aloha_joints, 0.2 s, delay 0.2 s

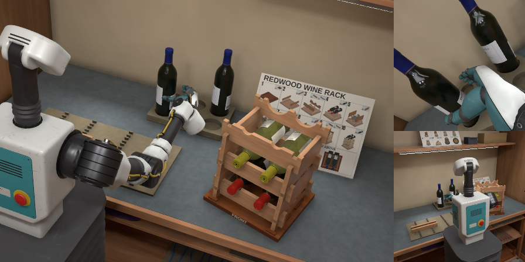R joints 47 3 59 56 -36 29, 764 -112 142, 41 89 -20, 91 -42 0, 90, tips 15 -6 124, 21 99 125, 4 99 125, -12 100 121, -28 99 105. Torso joints 326. Base. Camera -833 -660 1262, 77 21 -61, 34 -94 10
[0.816, 0.048, 1.032, 0.985, -0.636, 0.513, 0.94, 0.015, -0.006, 0.124, 0.021, 0.099, 0.125, 0.004, 0.099, 0.125, -0.012, 0.100, 0.121, -0.028, 0.099, 0.105, 0.326, 0.000, 0.000, 0.000]

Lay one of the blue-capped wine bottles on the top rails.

[0.923, -0.028, 0.817, 1.025, -0.539, 0.391, 0.94, 0.015, -0.006, 0.124, 0.021, 0.100, 0.125, 0.004, 0.099, 0.125, -0.013, 0.101, 0.121, -0.028, 0.100, 0.104, 0.326, 0.000, 0.000, 0.000]
